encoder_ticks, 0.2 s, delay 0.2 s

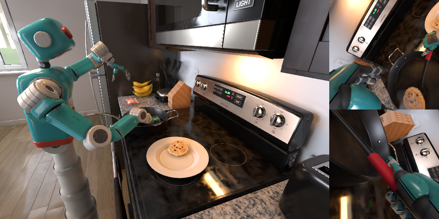R joints 42 18 -43 81 30 -50 -4, 449 -33 60, 31 0 -95, 73 64 24, 0, tips 43 64 50, 13 27 44, 3 25 41, -8 24 38, -17 24 35. L joints 111 46 -74 125 82 -100 77, 308 91 299, 0 0 -100, -100 0 0, 63, tips 10 8 81, 14 -69 82, 3 -70 83, -8 -70 80, -19 -69 68. Torso joints 484. Camera 251 -741 486, 30 87 -40, 94 -33 0
2521,2248,1562,2972,2384,1484,1997,0,43,64,50,13,27,44,3,25,41,-8,24,38,-17,24,35,3316,2566,1208,3474,2977,913,2929,63,10,8,81,14,-69,82,3,-70,83,-8,-70,80,-19,-69,68,484

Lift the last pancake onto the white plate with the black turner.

2515,2240,1577,2976,2425,1498,2003,0,42,63,52,13,30,38,3,26,40,-7,25,37,-17,25,34,3317,2566,1208,3475,2977,913,2930,63,10,8,81,14,-69,82,3,-70,83,-8,-70,80,-19,-69,68,484
